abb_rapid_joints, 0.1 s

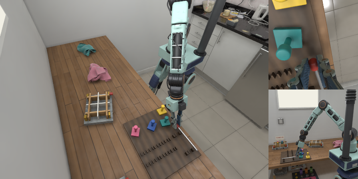R joints -25 42 18 109 9 15 -52, 406 390 57, 5 34 -94, -99 16 1, 18. Torso joints 402. Camera 855 566 765, -42 -55 -72, -80 60 2
MoveAbsJ [-25.1,42.4,17.5,109.1,8.7,15.5,-52.1], vmax, fine, tool0;
g_MoveTo 18.3;
Set_torso [402.5];

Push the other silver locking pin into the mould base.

MoveAbsJ [-26.1,36.4,15.9,109.6,9.9,21.0,-48.1], vmax, fine, tool0;
g_MoveTo 0.0;
